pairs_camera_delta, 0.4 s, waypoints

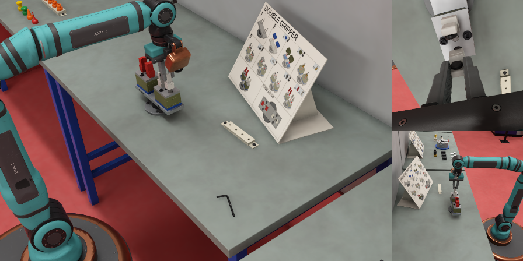R -91 -176 1777, 9 78 62, 82 -40 40, 17. Base. Camera 1119, -8 -78 -62

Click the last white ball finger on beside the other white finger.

position x=+1 y=+2 z=+3 rotation rx=+0.0 ry=-0.2 rz=+0.2 grip=-17 | base forward=+0 left=+0 turn_left=+0.0
